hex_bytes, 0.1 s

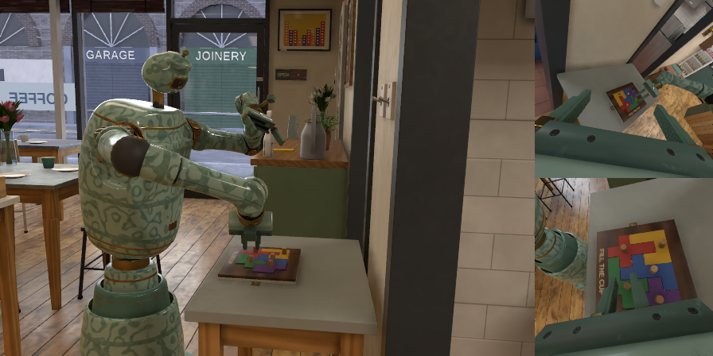R -36 397 1281, 0 79 61, 100 1 -1, 22. L 3 128 1625, 37 50 -79, -75 -34 -57, 110. Base. Camera 466, 0 16 99, 100 -2 0

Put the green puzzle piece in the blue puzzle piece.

85F7FD719800800800805800800800800800800000800800800
